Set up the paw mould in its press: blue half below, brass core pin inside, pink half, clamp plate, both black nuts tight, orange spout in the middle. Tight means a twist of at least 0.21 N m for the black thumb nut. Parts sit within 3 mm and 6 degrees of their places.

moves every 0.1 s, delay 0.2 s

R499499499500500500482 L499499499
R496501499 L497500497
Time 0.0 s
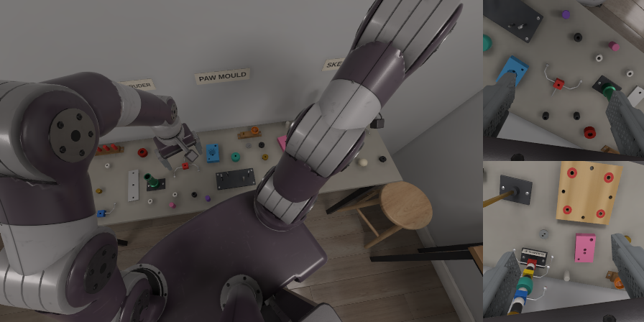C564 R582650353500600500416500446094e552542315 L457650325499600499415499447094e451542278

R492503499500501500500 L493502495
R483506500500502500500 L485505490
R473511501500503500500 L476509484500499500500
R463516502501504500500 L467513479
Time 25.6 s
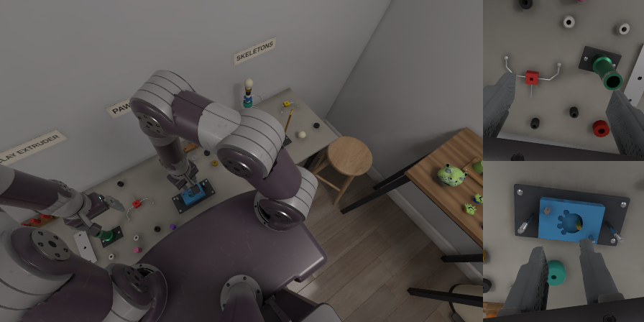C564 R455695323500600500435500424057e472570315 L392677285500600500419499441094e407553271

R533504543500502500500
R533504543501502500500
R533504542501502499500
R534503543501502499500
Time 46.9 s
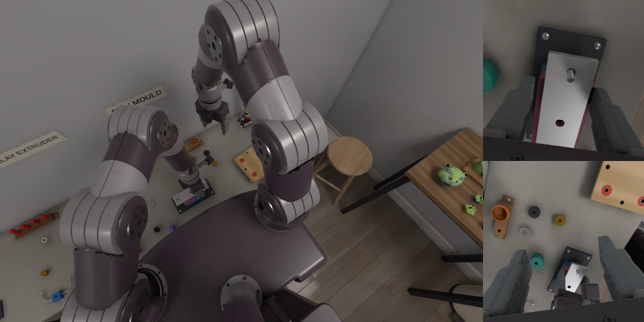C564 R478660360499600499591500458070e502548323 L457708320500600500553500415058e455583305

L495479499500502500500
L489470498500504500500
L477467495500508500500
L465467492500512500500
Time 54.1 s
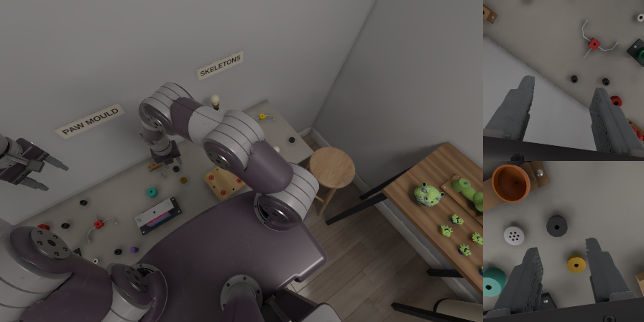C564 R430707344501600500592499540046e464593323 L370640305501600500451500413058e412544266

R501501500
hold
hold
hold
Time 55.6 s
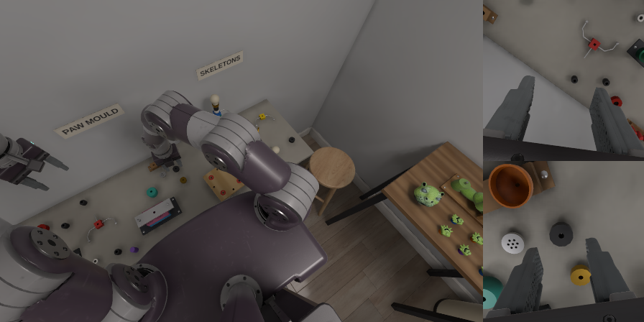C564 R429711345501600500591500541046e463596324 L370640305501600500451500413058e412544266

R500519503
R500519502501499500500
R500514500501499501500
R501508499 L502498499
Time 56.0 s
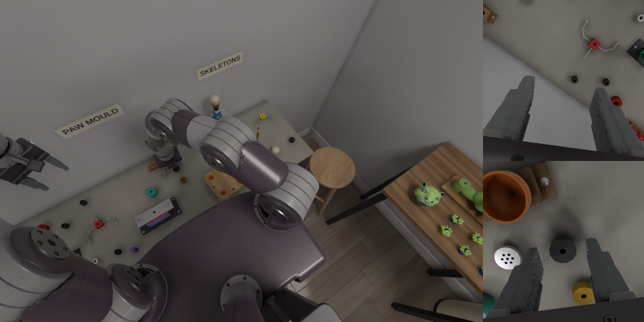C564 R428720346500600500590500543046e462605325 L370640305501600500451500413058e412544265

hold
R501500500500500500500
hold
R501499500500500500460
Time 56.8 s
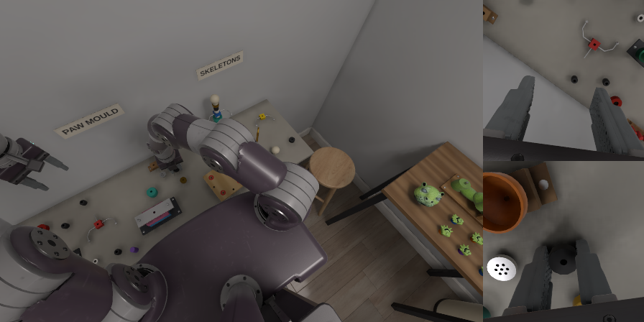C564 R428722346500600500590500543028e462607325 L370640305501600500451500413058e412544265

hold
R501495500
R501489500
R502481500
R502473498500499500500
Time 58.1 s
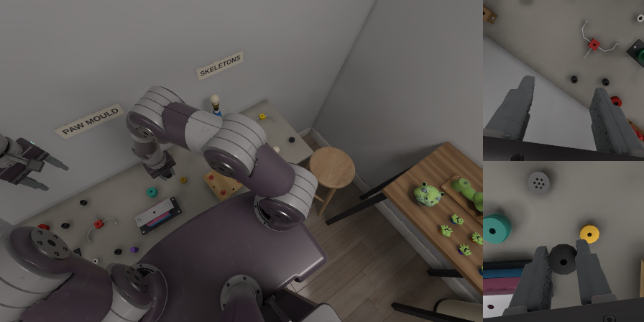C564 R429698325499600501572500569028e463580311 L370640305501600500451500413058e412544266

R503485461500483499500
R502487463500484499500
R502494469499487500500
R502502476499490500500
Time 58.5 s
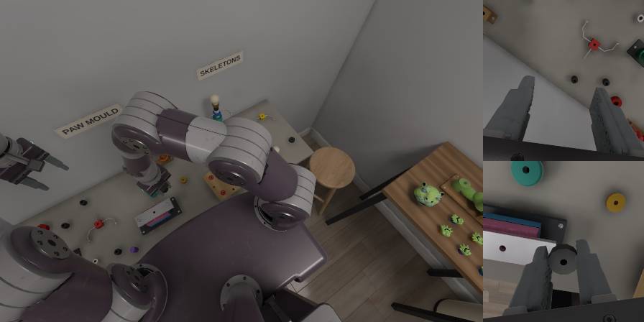C564 R430692309500600501553499585028e463573301 L370640306501600500451500413058e412544266

R501507487499494500500
R501509495
R501505499
R502501499
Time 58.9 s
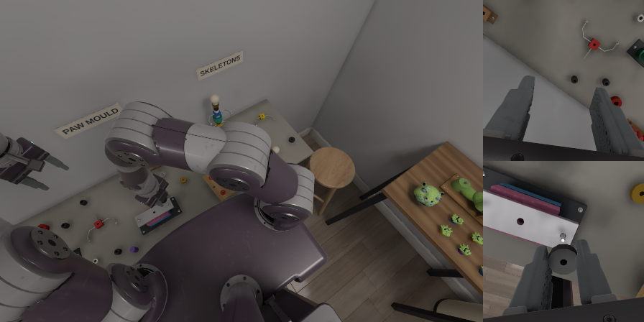C564 R430694303500600500544500590028e462575297 L370640306501600500451500413058e412544266

hold
hold
R501502500
R501506500
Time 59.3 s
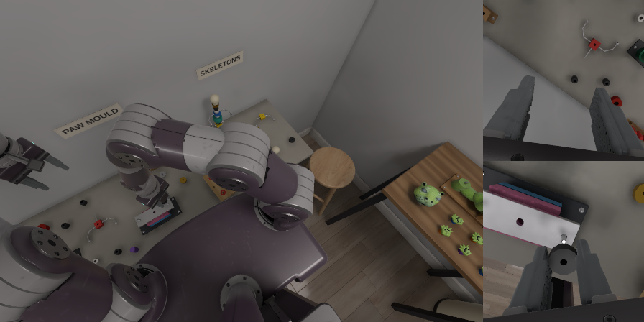C564 R430695302500600500544500590028e461575297 L370640306501600500451500413058e412544266

R501510500
R502512499
R502512499
R501510500
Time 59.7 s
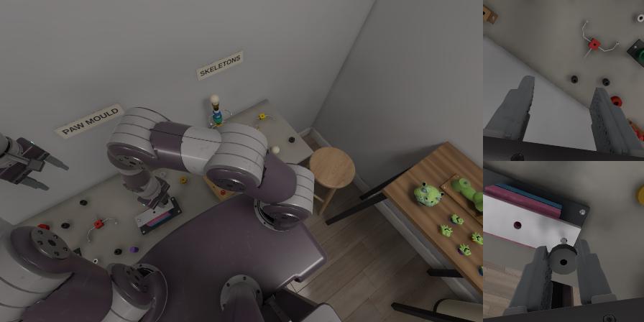C564 R430699302500600500544500590028e460579297 L370640306501600500451500413058e412544266

R501508500
R501505500
hold
hold
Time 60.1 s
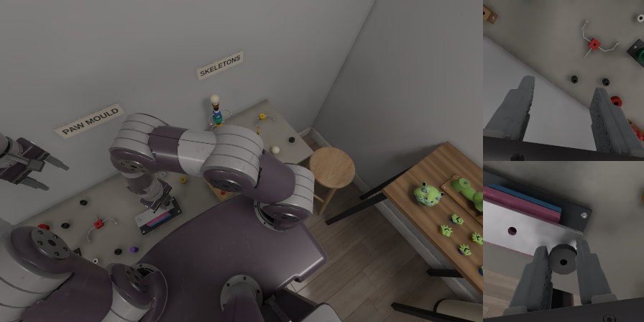C564 R430703302500600500544500590028e459582298 L370640306501600500451500413058e412544266

hold
R501502499
R501505499
R501505500
R501505500501502500500
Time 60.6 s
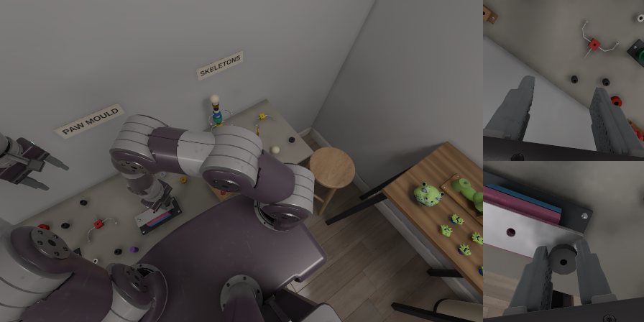C564 R430705302500600500544500590028e458583298 L370640306501600500451500413058e412544266

R501503500501512500500
R501502500500524500500
R501502500500538500500
R501502500500549500500
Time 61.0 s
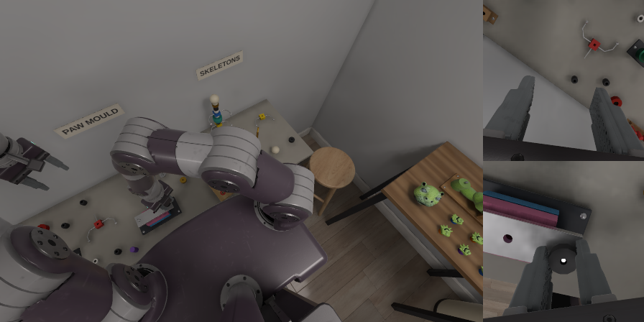C564 R430705303500600500560500580027e458584298 L370640306500600500451500413058e411544266

R502502500500554501500
R502502500500554500500
R502502500500554500500
R502502499500555500500
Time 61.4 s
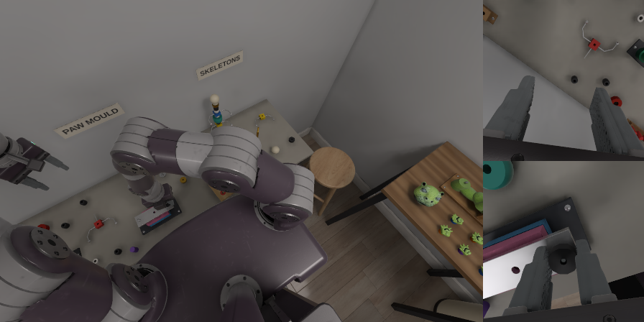C564 R430705303500600500599500516027e458584298 L370640306501600500451501413058e412544266

R502502499500555500500
R502502499500555500500
R502502499500556500500
R502502499500555500500
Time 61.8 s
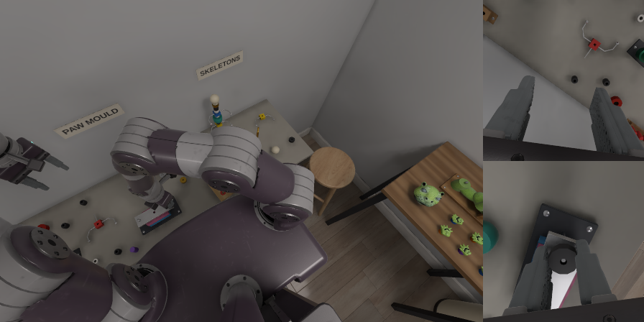C564 R430705302500600500579500438027e458584297 L370640306501600500451500413058e412544266

R502502499500555500500
R502502499500555500500
R502502499500555500500
R501502499500555500500
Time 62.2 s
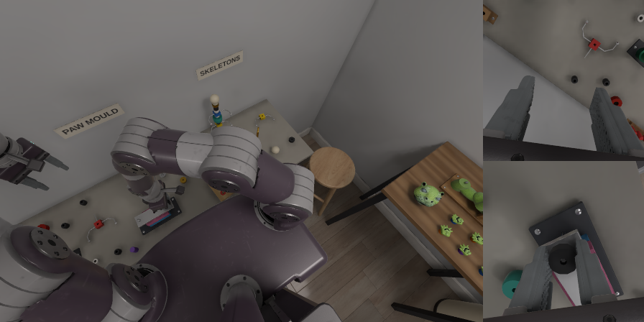C564 R430705302501600500508500400027e458584297 L370640306501600500451500413058e412544266

R501502499500555500500
R501502499500555501500
R501502499500555501500
R501502499500555500500
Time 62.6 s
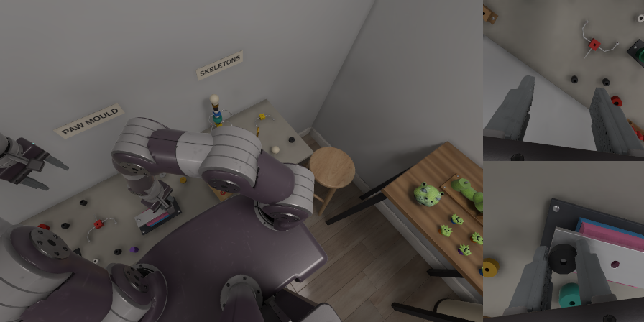C564 R430705302500600500432500426027e458584297 L370640306501600500451500413058e411544266

R501502499500555500500
R501502499500555500500
R501502499500555500500
R501502499500555500500
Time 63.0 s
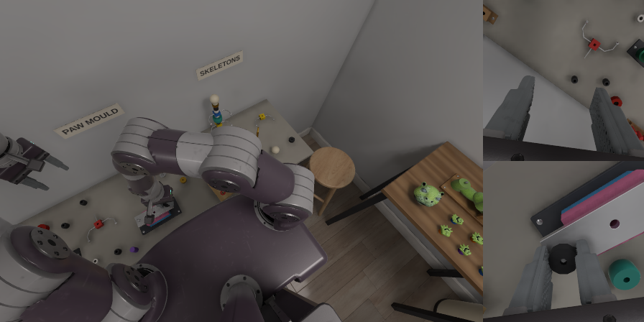C564 R430705302500600500400500500027e458584297 L370640306501600500451500413058e411544266

R501502499500555500500
R501502499500555501500
R501502499500555501500
R501502499500554500500
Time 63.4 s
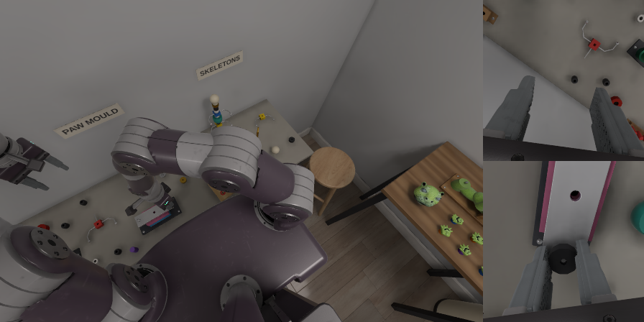C564 R430705302500600500432500573027e458584297 L370640306501600500451500413058e411544266

R501502499500543500500
R501502499500531501500
R501502499500518501500
hold
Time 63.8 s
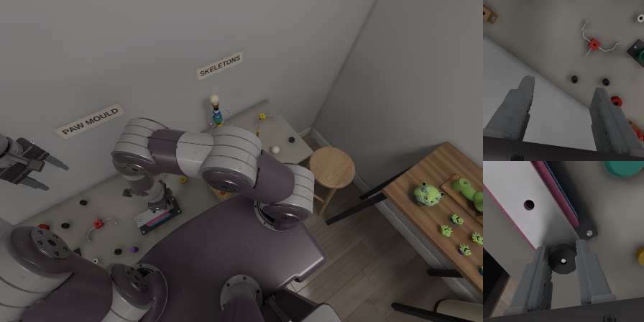C564 R430706302500600500490500599027e458584297 L370640306501600500451500413058e411544266

hold
R501502499500500500510
R501502499500500500508
hold
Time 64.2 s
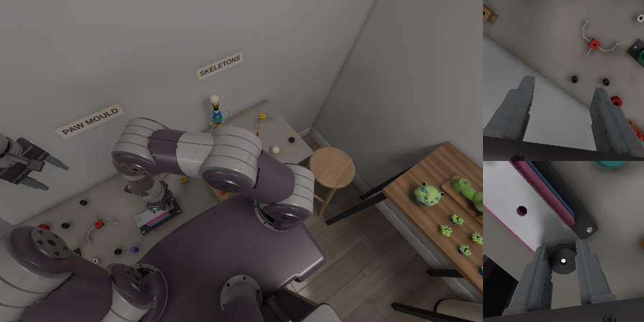C564 R430706302500600500495500600037e458584297 L370640306501600500451500413058e411544266

hold
R502499500500498500500
R501499500500489500500
R501499500500477500500
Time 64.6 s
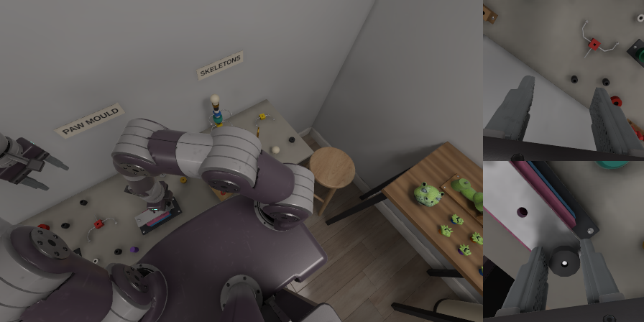C564 R430706302500600500494500600035e458585297 L370640306501600500451500413058e412544266

R501498500500462500500
R502498500500451500500
R502498500500446500500
R502498499500445500500
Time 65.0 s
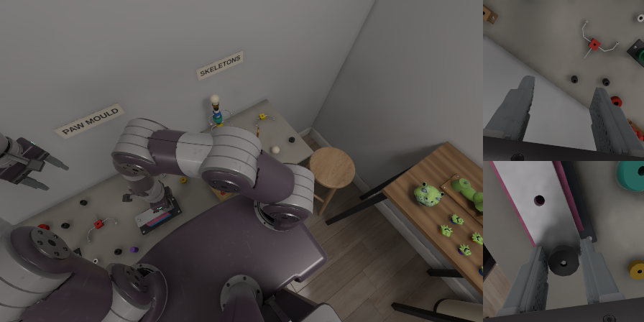C564 R430706302500600500444500583035e458584297 L370640306501600500451500413058e412544266

R501499499500445500500
R501499500500446500500
R501499500500446500500
R501499500500446500500
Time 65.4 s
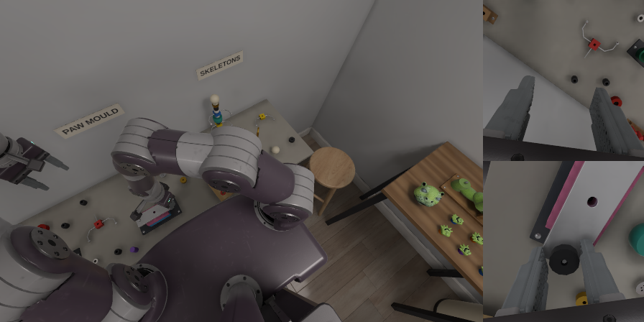C564 R430706302500600500401500514035e458584297 L370640306501600500451500413058e412544266

R502500500500445500500
R502499500500446500500
R501499499500446500500
R501499499500445500500
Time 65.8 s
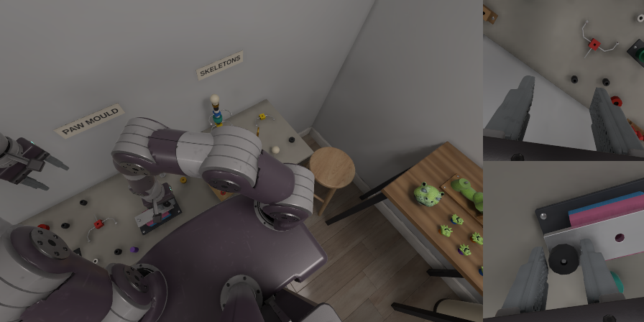C564 R430706302500600500422500437035e458584297 L370640306501600500451500413058e412544266

R501499500500445500500
R501499500500446500500
R501500500501446500500
R502500500501446500500
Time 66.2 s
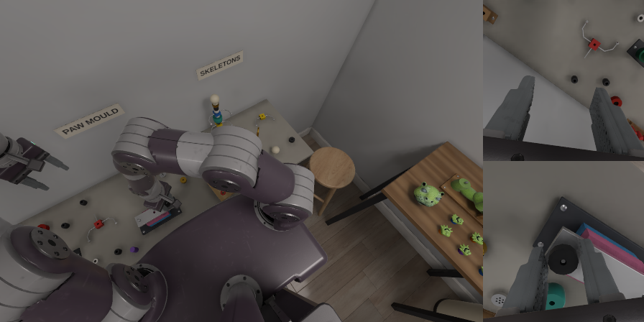C564 R430706302500600500494500400035e458584298 L370640306501600500451500413058e412544266

R502499499500446500500
R501499500500446500500
R501499500500446500500
R501499500500446500500
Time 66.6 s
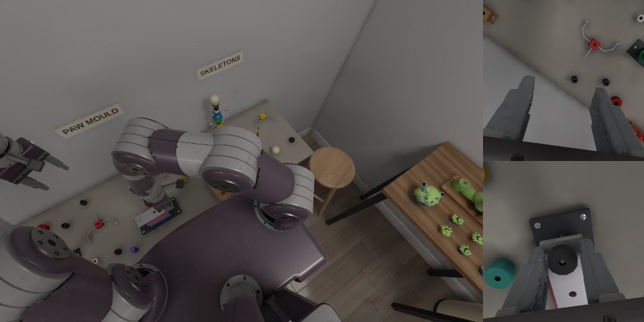C564 R430706302500600500570500428035e458584297 L370640306501600500451500413058e412544266

R501499500501446500500
R501499500501447500500
R501499499500456500500
R502499499500470500500
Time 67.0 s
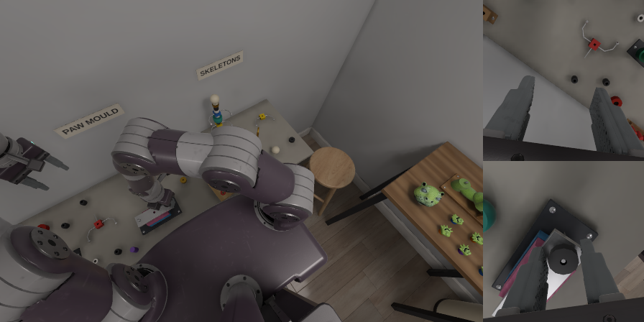C564 R430706302500600501600500502035e458584297 L370640306501600500451500413058e412544266

R502500500500484500500
hold
hold
R501499500500500500465
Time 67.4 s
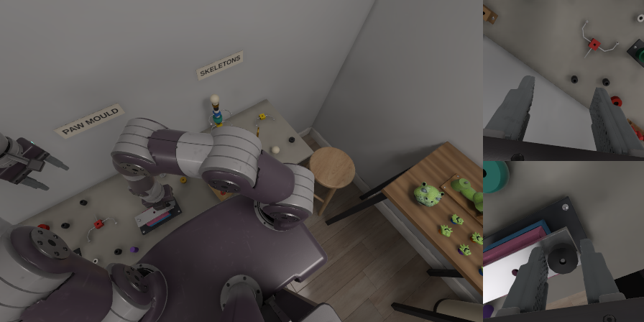C564 R430706302500600500595500531035e458584297 L370640306501600500451500413058e412544266

hold
hold
hold
R501499500500502501500
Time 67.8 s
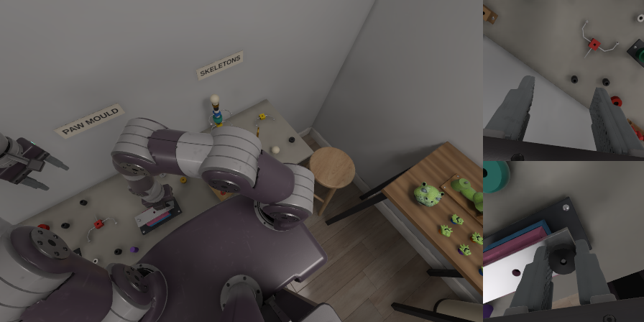C564 R430706302500600500595500531026e458584297 L370640306501600500451501413058e412544266

R501499500500512501500
R501499500500524500500
R501499500500538500500
R502499500500549501500
R502499500500553501500
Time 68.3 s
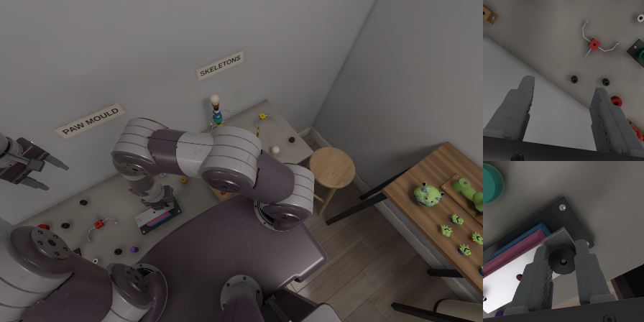C564 R430706302500600500600500505026e458584297 L370640306501600500451501413058e412544266

R502499499500554500500
R502499499500554500500
R502499499500554500500
R502499499500555500500
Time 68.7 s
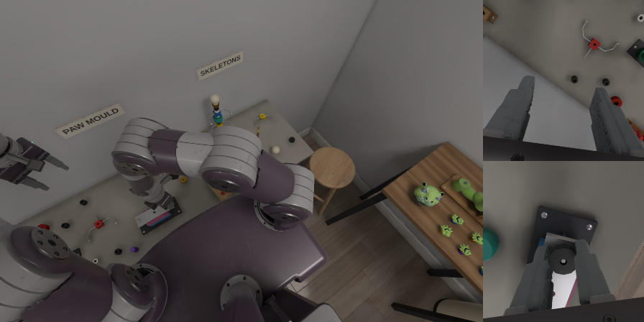C564 R430706302500600500573500432026e459584297 L370640306501600500451500413058e412544266

R502499499500554500500
R502499499500555500500
R502499499500554500500
R502499499500554500500
